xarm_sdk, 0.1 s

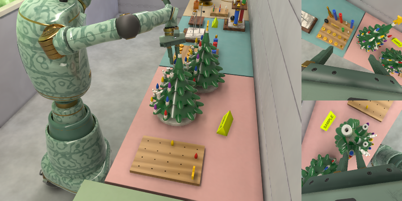R 583 -137 278, 12 -28 -95, -93 -38 -1, 23. L 599 278 404, 50 -4 -87, -6 -100 1, 110. Base. Camera 399 -1304 901, 5 81 -59, 100 -6 -1
right.set_servo_cartesian([582.7, -137.2, 278.3, -179.7, -18.0, -68.0])
right.set_gripper_position(179)
left.set_servo_cartesian([599.0, 278.4, 403.7, 179.4, -29.9, -3.2])
left.set_gripper_position(850)
base.move(0.0, 0.0, 0.0)

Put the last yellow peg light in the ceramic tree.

right.set_servo_cartesian([577.9, -126.7, 285.7, -179.7, -18.0, -67.5])
left.set_servo_cartesian([598.9, 278.3, 403.8, 179.4, -29.9, -3.2])
